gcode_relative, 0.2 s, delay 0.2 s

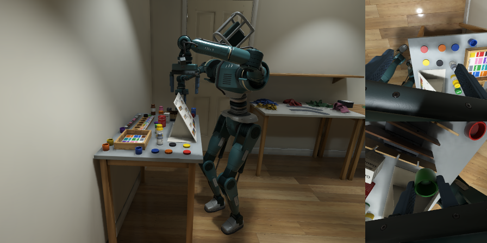R 208 -425 938, -2 18 -98, -99 -15 -1, 38. L 533 270 1160, 0 1 -100, 71 -71 0, 110. Base. Camera 949 1125 1299, -41 -86 -29, -90 43 2

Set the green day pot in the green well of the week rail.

T1 G91 G1 X45.3 Y-5.1 Z-4.6 A0.2 B0.2 C-4.6 S35.2
